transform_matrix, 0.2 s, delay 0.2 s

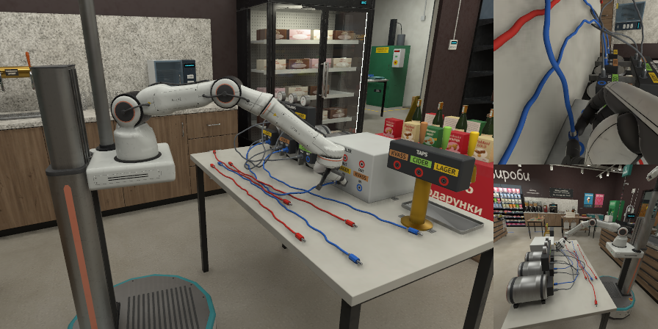R 853 -126 847, 75 16 -64, -21 98 0, 2, tips 27 49 154, 26 81 156, 9 64 89, -14 62 80, -31 59 72. Base. Camera 108 -1267 1362, 27 91 -32, 96 -29 -1
matrix: -0.626 -0.205 0.752 0.853 -0.129 0.979 0.159 -0.126 -0.769 0.002 -0.640 0.847; gripper: 0.002; thumb: 0.027 0.049 0.154; index: 0.026 0.081 0.156; middle: 0.009 0.064 0.089; ring: -0.014 0.062 0.080; little: -0.031 0.059 0.072
base: 0.000 0.000 0.000

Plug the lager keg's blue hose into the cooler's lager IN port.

matrix: -0.625 -0.202 0.754 0.871 -0.128 0.979 0.157 -0.123 -0.770 0.001 -0.638 0.847; gripper: 0.000; thumb: 0.029 0.079 0.138; index: 0.032 0.054 0.138
